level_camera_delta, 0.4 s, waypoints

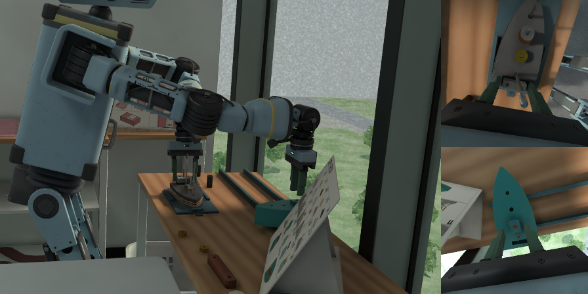R 252 473 1653, 0 100 0, -28 0 96, 40. L -85 534 1922, 5 99 -16, -97 0 -26, 56. Base. Camera 1394, 1 21 98, 100 -6 0

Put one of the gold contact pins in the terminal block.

R500500500 L500487500500500500499 B500500500
